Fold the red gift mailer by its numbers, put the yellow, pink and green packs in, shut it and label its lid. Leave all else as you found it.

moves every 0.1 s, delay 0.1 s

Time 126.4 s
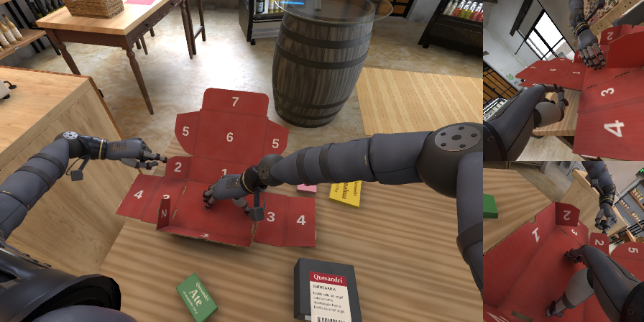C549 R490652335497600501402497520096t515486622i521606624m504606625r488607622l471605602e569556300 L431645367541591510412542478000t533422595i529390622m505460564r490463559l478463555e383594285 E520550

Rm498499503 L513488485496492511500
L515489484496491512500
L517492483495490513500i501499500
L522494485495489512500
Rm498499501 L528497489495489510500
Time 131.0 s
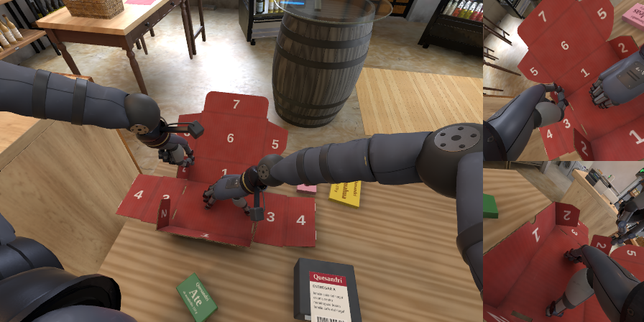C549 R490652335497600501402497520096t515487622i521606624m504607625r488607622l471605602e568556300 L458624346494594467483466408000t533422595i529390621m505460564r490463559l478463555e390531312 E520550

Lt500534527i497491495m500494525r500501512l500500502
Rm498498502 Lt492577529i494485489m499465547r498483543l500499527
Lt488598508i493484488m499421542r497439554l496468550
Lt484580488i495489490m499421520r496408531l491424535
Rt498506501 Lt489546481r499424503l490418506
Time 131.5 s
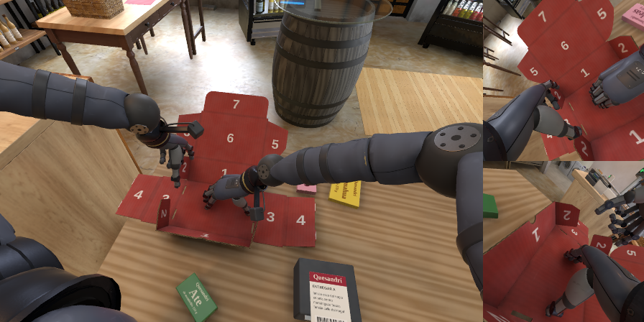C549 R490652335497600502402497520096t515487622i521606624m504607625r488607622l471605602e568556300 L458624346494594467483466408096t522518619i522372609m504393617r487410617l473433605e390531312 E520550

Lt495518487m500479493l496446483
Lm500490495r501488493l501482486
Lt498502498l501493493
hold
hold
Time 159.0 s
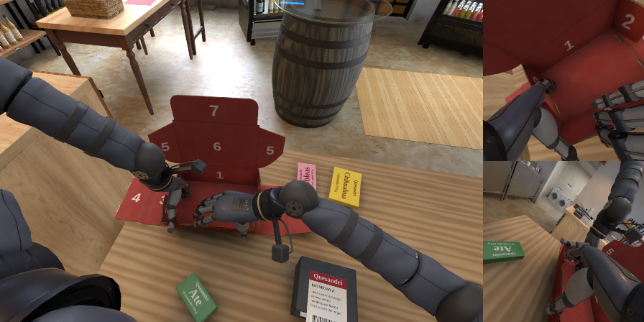C549 R487636315469595505406469515096t516488623i521606624m504607626r488607622l471605602e589608268 L458645327504587451499451413096t515536606i521371607m504372608r487369605l469375584e402531323 E520550

R500501522
R500500515
hold
Rt496500500
Lr509501500
Rt495501499 Lt498499501
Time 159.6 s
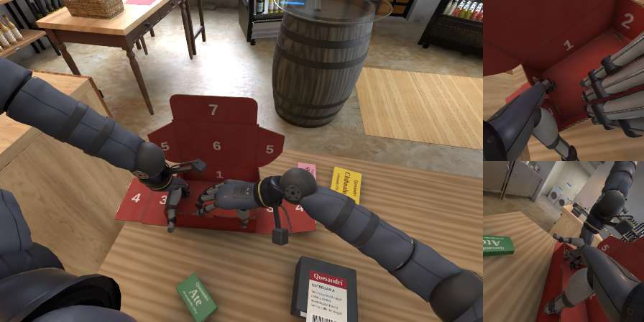C549 R488635320469595505406469516096t518487623i521606624m504607626r488607622l471605602e588607270 L458645327504587451499451413096t515536606i521371607m504372608r487369604l469375584e402531323 E520550

Rt495502499 Lt497496504m496491497r505501500
Rt495502499 Lt498492506
Rt495503500 Lt498493506m496491498
Rt494504501 Lt498492505
Rt495505501 Lt498491506
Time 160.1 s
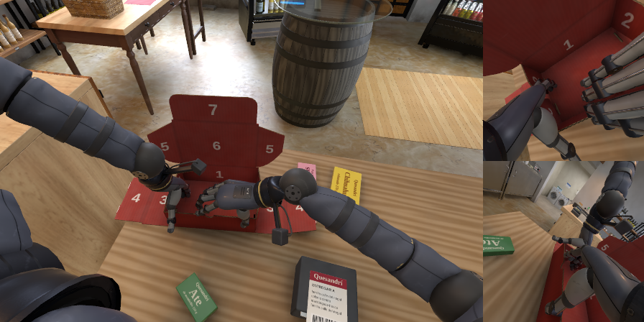C549 R488635320469595505406469516096t517489622i521606624m504607626r488607622l471605602e588607270 L458645327505587451499451413096t512528613i521371607m504372607r487369604l469375584e402531323 E520550

Rt495505501 Lt498491505m497495499r503500500
Rt495504501 Lt499491505
Rt494503501 Lt499490505
Lt499490504
Rt495503500 Lt498490504
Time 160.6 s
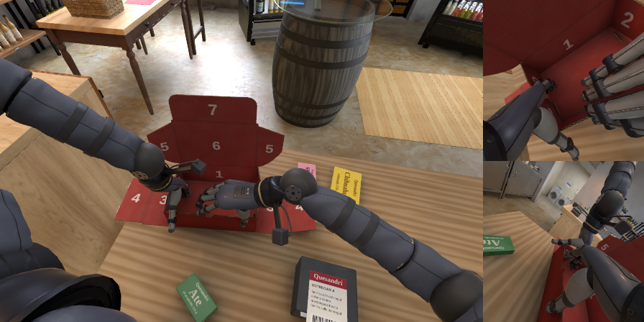C549 R488635320469595505406469516096t515490623i521606624m504607626r488607622l471605602e588607270 L458645327505587451499451413096t510513621i521371607m504371606r487369604l469375584e402532322 E520550

Lt498490503m498497500r502501500
Lt499490503m498497501
Rt496502500 Lt498489503
Lt499489502
Lt498489502
Rt497502500 Lt496489501m499498501r502500501
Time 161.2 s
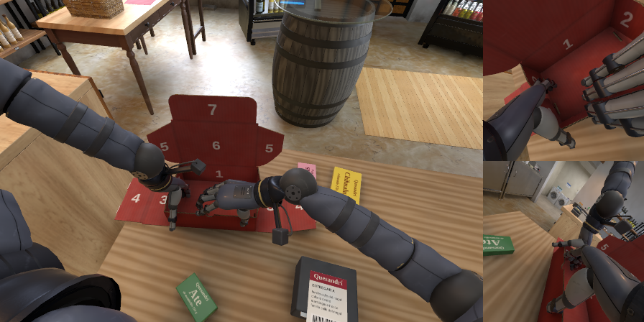C549 R488635320469595505406469516096t515491623i521606624m504607626r488607622l471605602e588607270 L458645327505587451499451413096t507500625i521370606m504371605r486369603l469375584e402532322 E520550

Lt499489501
Lt500493501
Rt497501500
hold
Rt498501500
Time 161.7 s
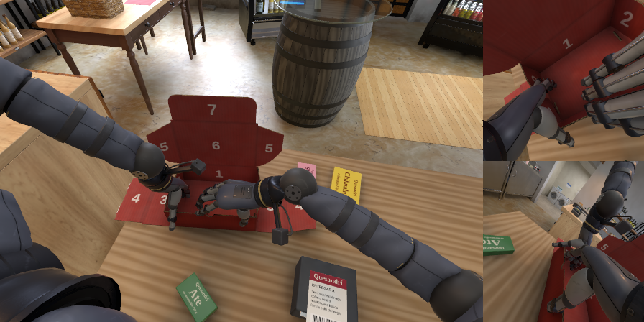C549 R488635320469595505406469516096t515492623i521606624m504607626r488607622l471605602e588607270 L458645327505587450500450413096t505499625i521370606m504370604r486367603l469375584e402532322 E520550

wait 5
Rt498501500
hold
Rt499501500
hold
hold
Rt499501500
hold
hold
Lt497498500
Lt495501499
Lr501501501
Lm499499501
Lt498500500
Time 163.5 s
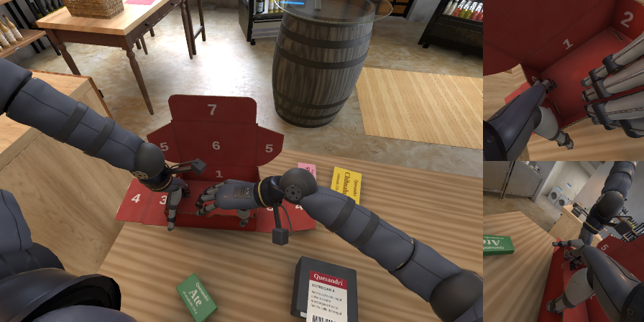C549 R488635320469595505406469515096t516492623i521606624m504607626r488607622l471605602e588607270 L458645327505587451500451413096t502502624i521371606m504371605r486368603l469375584e402532322 E520550

Lt498500500
hold
Lt498500499m499499500
Lt497500499
hold
Lt498500500
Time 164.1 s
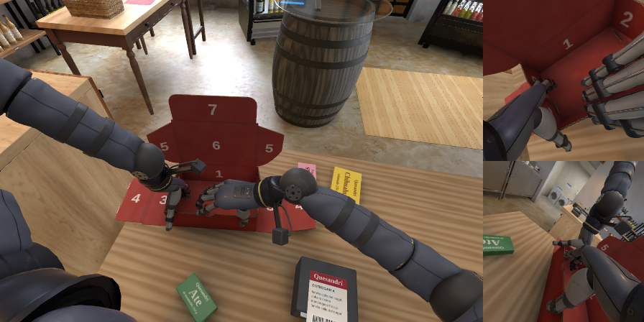C549 R488635320469595505406469515096t515492623i521606624m504607626r488607622l471605602e588607270 L458645327505587451499451413096t498503623i521370606m504371605r486368603l469375584e402532322 E520550

Rt499501500 Lt500501500
hold
hold
Lt501501500
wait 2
Lm500500501r501500500
Lr501500500
Rt500501500 Lr500500501
hold
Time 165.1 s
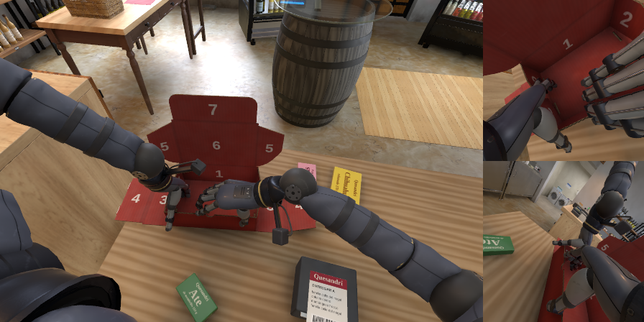C549 R488635320469595505406469515096t516493623i521606624m504607626r488607622l471605602e588607270 L458645327505587451499451413096t499504623i521371606m504371605r486369603l469375584e402532322 E520550

hold
Lm500499500r500500501
Lr501500500
Rt499500500 Lr501500500
Lr500500501
Lr500500501
R500501502t499504503i500498501m500497500r500498500l501498501 Lm500500501
R509492496499499500500t499517502i500489501m500489499r500489500l501492504
R521481488500498501500t499516501i500489501m500488500r500489500l501491504
R532476490500497501500t500509499i500488500m500489500r500489500l500494503 Lt499500500
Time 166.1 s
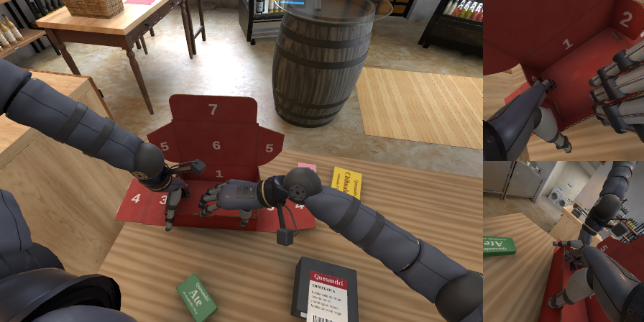C549 R492631317469595505406468514075t515506625i521596626m504597625r488598622l472598605e593605268 L458645327505587451499451413096t499505623i521370606m505371605r486368603l469375584e402532322 E520550

R539476498500497502500t500506499i500489500m500488500r500489500l500495503
R542480506499498502500t500505500i500488500m500488500r500489500l500489503 Lt498501499
R543486510499498502500t500508500i500488500m500488500r500489500l500488503
R544495515500498503500t500505500i500494500m500490500r500489500l500488501 Lt498500499
R544505519500499503500i500495500m500495500r500495500l500494499 Lt499500500
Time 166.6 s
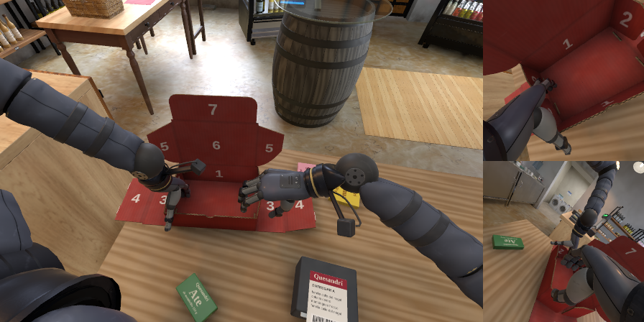C549 R515622319464593504407464510050t515515625i521580625m504580625r488581622l473582611e606600261 L458645327505587451499451413096t497507621i521370606m504371605r486368603l469375584e402532322 E520550

R544510522499499503500t500502500i500497500m500497500r500496500
R544511522499498503500t500502500i500497500
R544511522500499503500t500500499l499501500
R543511522500499503500t500502500i500498500m500498500
R539518519500499504500t500501500i499500500m500499500
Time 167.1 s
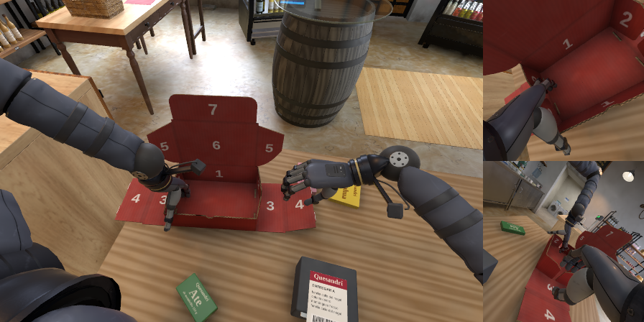C549 R539627330458591504410458508044t515517624i521576626m504577625r488577622l472579610e610599257 L458645327505587451499451413096t496507621i521370606m504371605r486368603l469375584e402532322 E520550

R533528516500499505500i500501500
R524539511500500505500i500501500
R516545508500500504500t500499500l500499500
R509533505500500502500
R502513503500500501500
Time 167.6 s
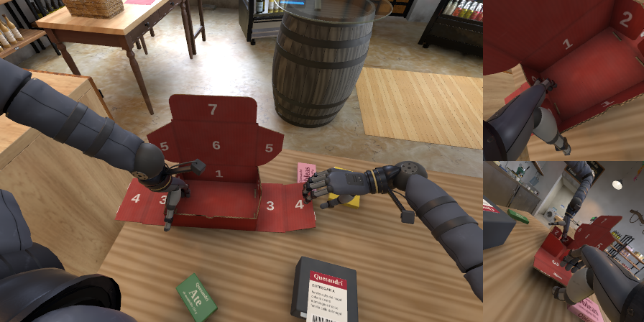C549 R551644334450587503414450507044t515517624i521577626m504576625r488577622l472579610e605603258 L458645327505587451499451413096t496507621i521370606m504371605r486368603l469375584e401532322 E520550

hold
hold
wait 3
R499500502
hold
hold
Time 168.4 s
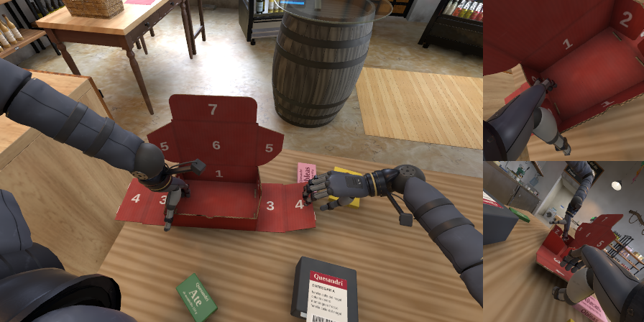C549 R551644334450586504414450507044t515517624i521577626m504576625r488577622l472579610e605603258 L458645327505587451499451413096t496507621i521370606m504371605r486368603l469375584e402532322 E520550

hold
R496496501t500505500i500495500m500495500r500494500l500497500 Lt499500500
R492493501500499500500 Lt498500499
R490497501i500495500m500495500r500494500l501497500
R490502502t500504500i500494500m500495500r500494500l501496500 Lt498501499
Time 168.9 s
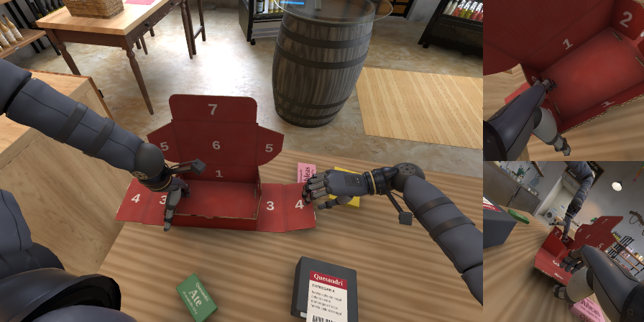C549 R549642334450586504414450506035t515521624i521572626m504571625r488571622l472576610e605603258 L458645327505587451499451413096t495508620i521370606m504371605r486368603l469375584e402532322 E520550

R491506503500500501500t500504500i500495500m500495500r500494500
R492507503500500502500t500504500i500494500m500495500r500494500l500497500 Lt500501500
R492506502500500503500t500499500i500494500m500495500r500494500l500496500
R491504502500500503500i500494500m500495500r500494500
R490501503500500504500i500494500m500495500r500494500l500495500
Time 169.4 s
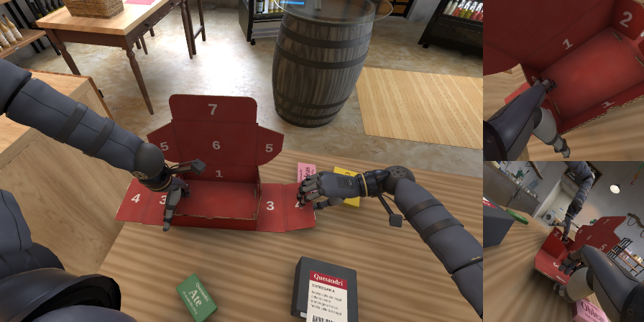C549 R545644334447584504416446506025t515523624i521563626m504563626r488562622l473570610e602605259 L458645327505587451499451413096t494510620i521370606m504371605r486368603l469375584e402532322 E520550

R491498503500500505500i500494500m500494500r500494500l500495500 Lt499500500
R491497503500500506500i500494500m500494500r500494500l500494500 Lt498501499
R492497503500500506500t500501500i500494500m500494500r500494499l500494499
R495499502i500494500m500494500r500494499l500494500 Lt498501499
R499501502i500495500m500494500l500494500
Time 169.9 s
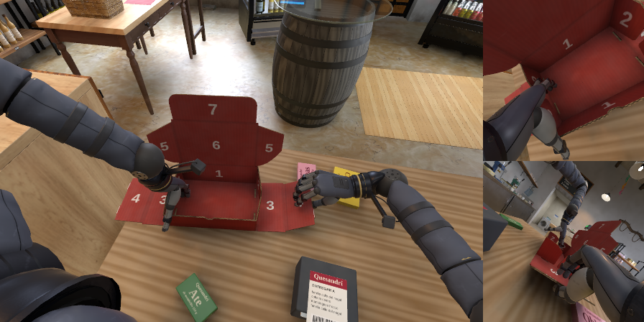C549 R540643335439579504421439506018t515522625i521554626m504555626r488553621l473561609e600607259 L458645327505587451499451413096t493512619i521370606m504371605r486368603l469375584e402532322 E520550

R501502502t500507499i500498499m500500499r500496500l500490500
R501502502t501513498i500496498m500498499r500499500l500493500
Rt501516497i499493497m500497498r500496500l500492500
R498499502
R491486502499500494500t501511498i500496499m500496499
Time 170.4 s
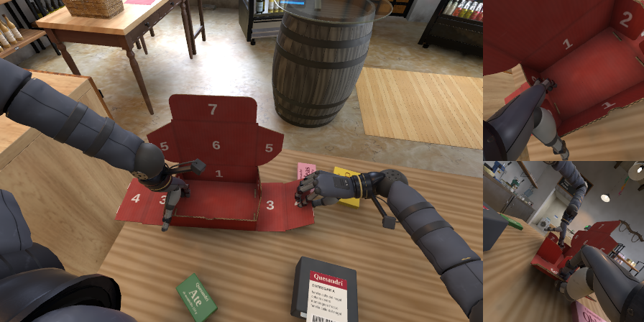C549 R541643334439579504421439506001t515531623i520546624m504550624r488548621l472550610e600607259 L458645327505587451499451413096t492512619i521370606m504371605r486368603l469375584e401532322 E520550

R483473503499500486500
R477469504499500483500i500496498m500497500
R474473504498500482500t501510498i499493497r500498499e505481516
R472476504498501481500
R470479504499501481500m501498499
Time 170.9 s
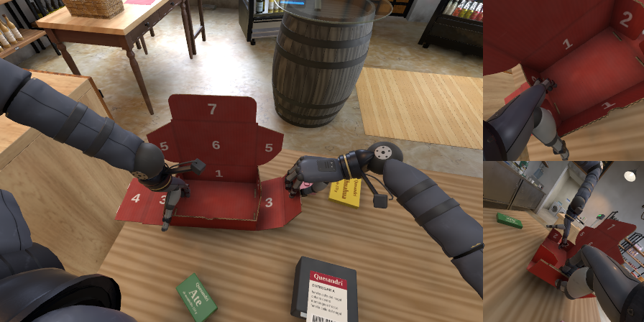C549 R530629335466594503406466507000t515533624i521546624m504547624r487547622l472549610e604597266 L458645327505587451500451413096t492512619i521370606m504371604r486368603l469375584e401532322 E520550

R466483504499500482500
R461487505498500482500
R458491506498500482500
R458496506498500483500
R458501505498501484500
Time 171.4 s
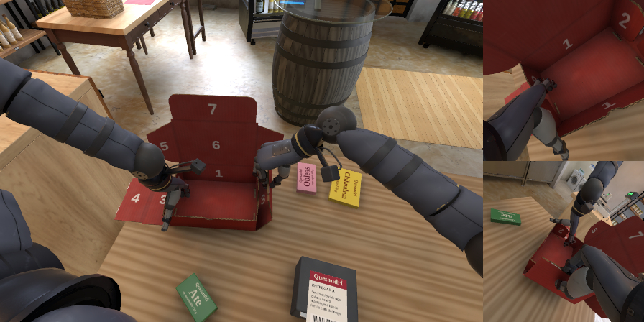C549 R512622337500600500400500507000t515532624i521546624m504547624r487547622l472550610e592584284 L458645327505587451500451413096t492512619i521370606m504371604r486368603l469375584e402532322 E520550

R461505505499501485500
R475506504500500491500l501498499
R491506503500500497500
hold
Rt501513496i500495498
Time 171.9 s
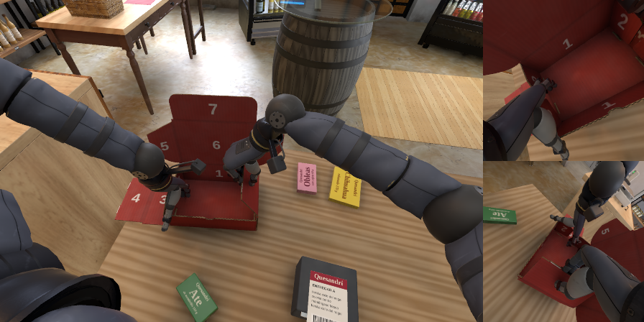C549 R501622337516599500401516507001t515530625i521546624m505546624r487547621l472551610e580579292 L458645327505587451500451413096t492512619i521370606m504371604r486368603l469375584e401532322 E520550

hold
R501503502499500502500t501510497i499496498
R514501502500500507500t500503499i499499499m499500500r500499500l500499500 Lt499500499
R528500501500500512500t500499500i500501500m500501500r500501500l500501500 Lt498500499
R537498501500500515500t500497500i500502500m500502500r500502500l500502500 Lt498500499
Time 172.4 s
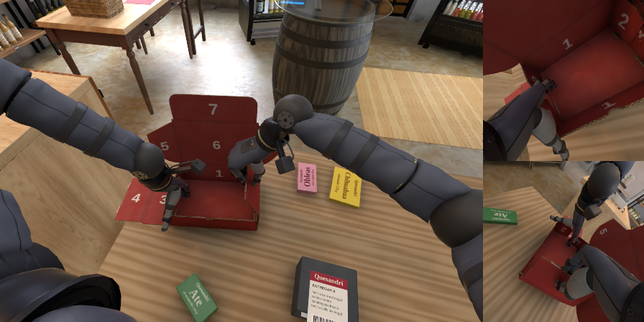C549 R507621337507600500401507507001t515530624i521546624m504547624r487547622l472551610e587581288 L458645327505587451499451413096t491513617i521370606m505371604r486368602l469375584e402532322 E520550

R540497501501500516500t500496500i500504500m501504500r500504500l500504500 Lt498500500
R538495502501501518500t500496500i500505500m500505500r500505500l500505500
R534493502501500518500t500490500i500518501m500514500r499520500l500519500
R534494503501500518500t500484500i500526501m500524501r499523500l500520500
R537497503500500518500t500478500i500530501m500525501r500525500l499523500 Lt499500499
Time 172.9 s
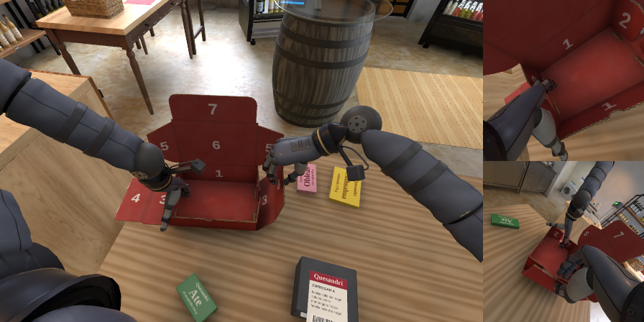C549 R526618337475597503403475507029t515519624i521563625m504562624r486565622l472568610e603589273 L458645327505587451499451413096t490514617i521370606m504371604r486368603l469375584e402532322 E520550

R542504501500500518500t500480500i500526501m500524502r501523500l498523498 Lt498501499
R545511499501500518500t500489500m500518500r501517500l500517498
R546519499501500514500t500498500
R543525500500500509500t500503500 Lt499501499
R533533501500500506500l501501500
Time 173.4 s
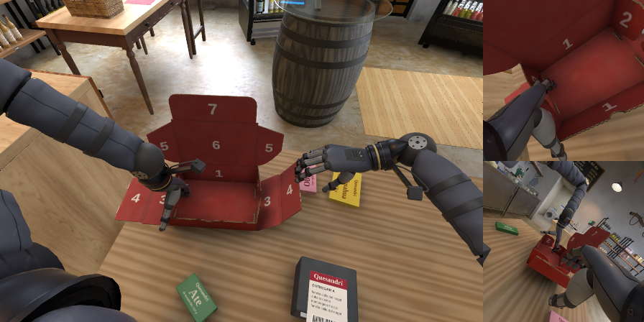C549 R549624336449586504414449506072t515502624i521589626m504589625r487589622l472591608e609597260 L458645327505587451500451413096t488515616i521370606m504371604r486368603l469375584e401532322 E520550

R522539503501500505500t500502500r500501500
R504538505501501505500
R487532507502501505500
R473520506502501505500
R466508505502502506500
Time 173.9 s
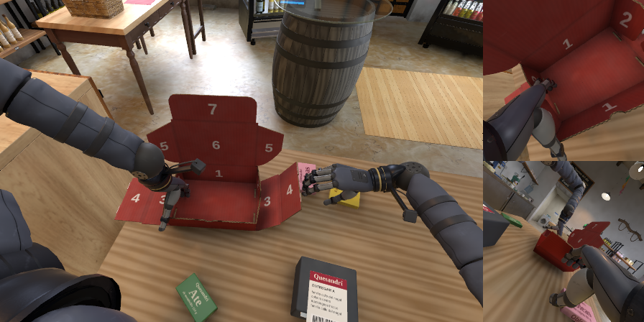C549 R548640337440580508421439506070t515504624i521589626m504589625r487590622l473592608e602604260 L458645327505587451500451413096t487517615i521370606m504371604r486368603l469375584e401532322 E520550

R465502504503503507500
R466501503504503509500
R465498503504502509500e480517496
R465496504503502509500m499500501
R465495504502502508500
